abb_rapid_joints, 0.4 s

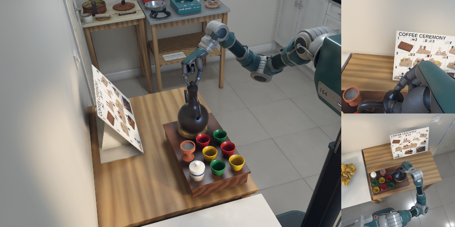R joints 0 45 34 123 65 -91 35, 443 -345 1175, 15 48 -86, 95 -30 0, 7, tips 16 31 124, 15 61 125, 6 45 62, -10 43 56, -22 42 51. Torso joints 848. Base. Camera 775 615 1836, -19 -76 -63, -96 28 -6
MoveAbsJ [0.5,44.6,34.2,122.6,65.3,-90.7,35.3], vmax, fine, tool0;
g_MoveTo 7.0;
Set_thumb [15.8,31.1,124.2];
Set_index [15.4,61.3,125.4];
Set_middle [6.4,45.1,62.4];
Set_ring [-10.2,42.9,55.8];
Set_little [-22.2,41.9,50.6];
Set_torso [848.0];
Set_base [0.0,0.0,0.0];

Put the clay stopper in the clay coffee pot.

MoveAbsJ [0.1,44.2,34.2,122.5,65.0,-90.4,34.9], vmax, fine, tool0;
g_MoveTo 0.0;
Set_thumb [17.1,42.3,121.1];
Set_index [16.8,49.6,121.6];
Set_middle [6.4,45.1,62.3];
Set_ring [-10.6,42.4,55.6];
Set_little [-21.9,41.8,50.5];
Set_base [0.0,-0.1,0.0];
